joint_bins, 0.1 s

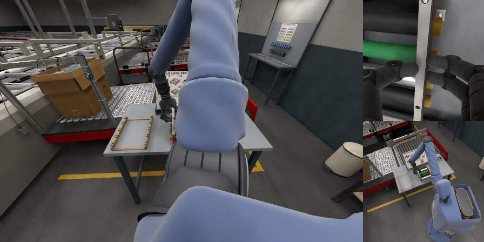R joints -8 133 -42 115 -41 21 89, 346 -798 97, -19 -6 -98, 92 33 -20, 12, tips 0 -19 158, 15 16 160, -15 16 160. Torso joints 674. Base. Head -74 37. Camera 77 -93 654, 22 -77 -60, -96 -28 0

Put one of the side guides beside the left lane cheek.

128 128 128 128 128 128 128 0 128 128 128 128 128 128 128 128 128 128 128 128 128 128 128
